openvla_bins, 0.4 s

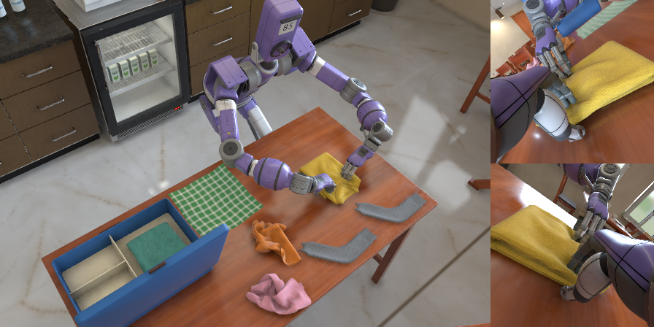R 314 110 1832, 17 52 83, 83 -54 16, 32, tips 15 23 124, 21 70 125, 4 69 126, -13 70 122. L 440 39 1896, -19 73 65, 71 -35 61, 42, tips 15 -18 125, 21 -75 125, 4 -75 125, -13 -76 121. Base. Camera 1486, 3 -64 -77

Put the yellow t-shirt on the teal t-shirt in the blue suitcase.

132 127 129 136 139 119 44 128 133 128 128 123 128 128 123 128 128 122 128 125 130 126 121 122 133 76 128 124 128 128 133 128 128 133 128 128 132 128 128 128 128
